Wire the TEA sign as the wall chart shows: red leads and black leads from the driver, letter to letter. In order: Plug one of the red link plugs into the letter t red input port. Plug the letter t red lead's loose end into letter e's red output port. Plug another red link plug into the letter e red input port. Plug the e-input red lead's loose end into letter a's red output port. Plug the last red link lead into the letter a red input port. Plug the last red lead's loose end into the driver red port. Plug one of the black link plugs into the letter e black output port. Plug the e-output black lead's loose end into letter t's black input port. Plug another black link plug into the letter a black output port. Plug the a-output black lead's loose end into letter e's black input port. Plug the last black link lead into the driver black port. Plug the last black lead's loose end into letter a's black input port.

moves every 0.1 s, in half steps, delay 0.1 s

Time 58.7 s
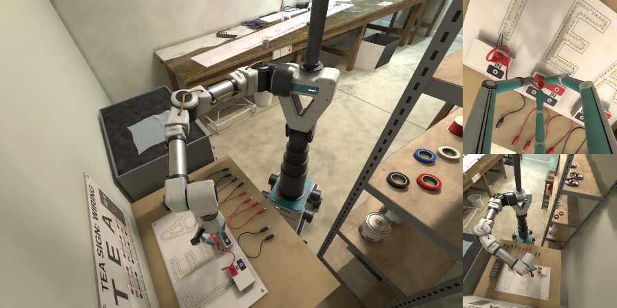C547 R467693323498600494449504586027t500480700i517510700m483510700e448604413

R512466508t500501500
R525458520t500502500i498499500m502499500
R547460540t500505499i493496498m507496498
R570470561502500501500t500501500i499500500m501500500e487468523
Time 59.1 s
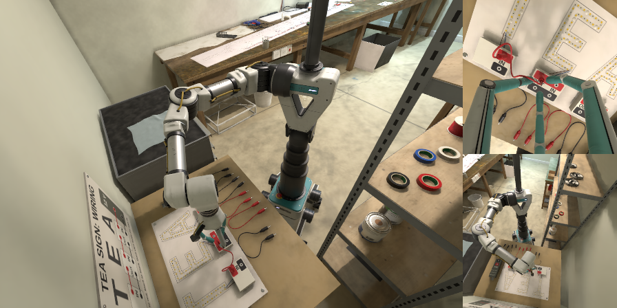C547 R468688325498600494449504586027t500480699i517510699m482510700e447601414

R591490579504500499500
R605510593
R613528600507500498500
R615538601
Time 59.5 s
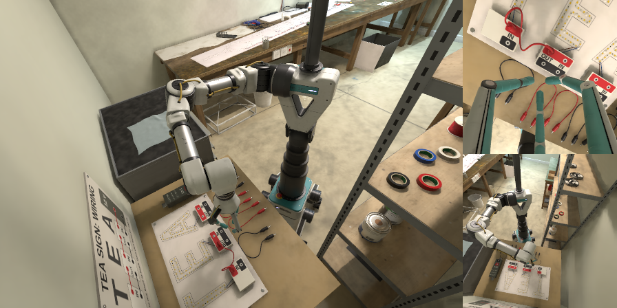C547 R482686337498600495449503586025t500481699i516510699m484510700e445596419

R610544597507498498500e502508494
R601548587505498498500e506508489
R581544571
R561538554503500497500
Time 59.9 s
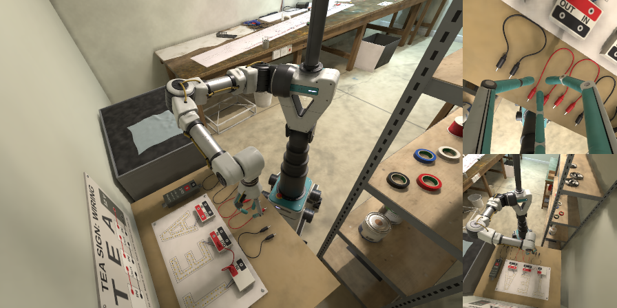C547 R501694353499600498449501586025t500481699i516510699m484510700e445596418

R540530536
R525520520503500499500
R512510508
hold
